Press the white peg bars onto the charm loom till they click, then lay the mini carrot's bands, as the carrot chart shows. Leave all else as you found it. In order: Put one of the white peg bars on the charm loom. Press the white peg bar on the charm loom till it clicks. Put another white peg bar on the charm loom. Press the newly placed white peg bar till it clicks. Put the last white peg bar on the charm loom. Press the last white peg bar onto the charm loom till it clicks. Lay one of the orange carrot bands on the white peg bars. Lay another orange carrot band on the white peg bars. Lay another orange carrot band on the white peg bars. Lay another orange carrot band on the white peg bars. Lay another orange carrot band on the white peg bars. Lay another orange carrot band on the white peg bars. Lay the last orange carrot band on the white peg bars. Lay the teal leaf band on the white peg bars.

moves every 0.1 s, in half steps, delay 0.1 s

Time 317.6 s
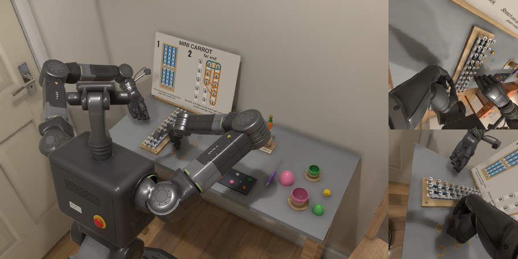C543 R470782525500600500460500592004t518533607i518561607m506543574r490540566l479539560e537702458 L441767553541505409490401490000t517460606i519449607m506456568r490459561l478460555e360708551

R501498498500500500500
hold
hold
hold
R502502494508502502500
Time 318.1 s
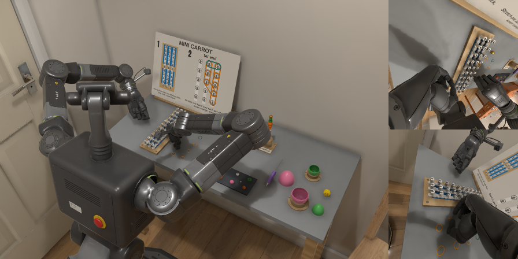C543 R470782525500600500458500591004t518533607i518561607m506543574r490540566l479539560e537702458 L441767553541505409490401490000t517460606i519449607m506456568r490459561l478460555e360708551

R502504492513504506500
R502506492516504509500
R502504494516504509500e524536480
R502506494513504506500
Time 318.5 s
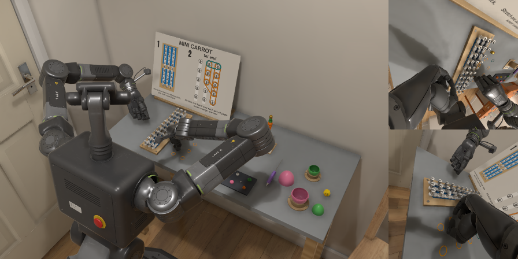C543 R470784525496600508460491591004t518533607i518561607m506543574r490540566l479539560e540707456 L441767553541505409490401490000t517460606i519449607m506456568r490459561l478460555e360708551

R499506496
R499508498
R501508498
hold
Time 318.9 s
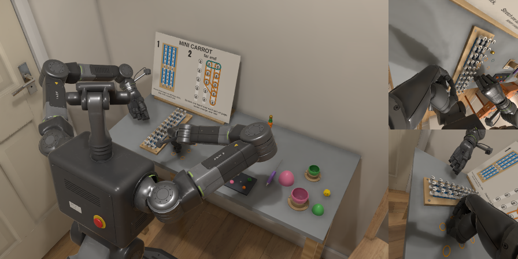C543 R470785525495599513462486591004t518533607i518561607m506543574r490540566l479539560e542711454 L441767553541505409490401490000t517460606i519449607m506456568r490459561l478460555e360708551

hold
R501498498
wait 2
Rt500504500i500496501
hold
Ri500495500
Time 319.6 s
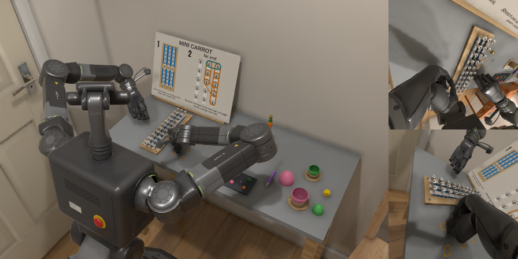C543 R470786525495599512462486591002t518535607i518560608m506543574r490540566l479539560e542712454 L441767553541505409490401490000t517460606i519449607m506456568r490459561l478460555e360708551

Rt500502500i501494500
hold
Rt500502500i501495500
Ri501495499
